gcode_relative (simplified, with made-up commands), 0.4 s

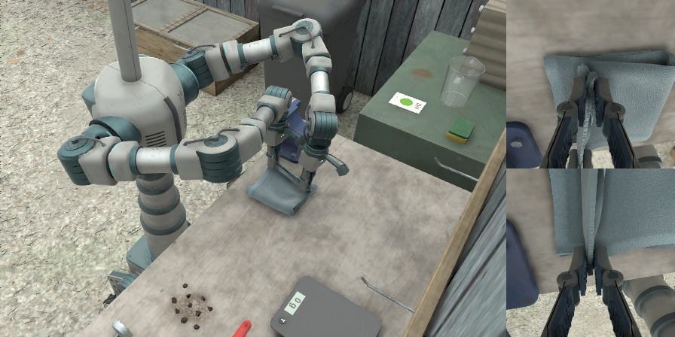R 347 182 53, 5 -13 -99, -15 -98 12, 6. L 471 152 50, -9 -10 -99, -16 -98 12, 8. Base. Camera 782 -669 1001, -36 60 -72, 86 51 0

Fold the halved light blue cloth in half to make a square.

T1 G91 G1 X0.8 Y8.9 Z-7.4 A-0.4 B-0.4 C-0.1 S22.4
T2 G91 G1 X1.0 Y9.6 Z-6.9 A-0.3 B0.2 C-0.2 S22.0
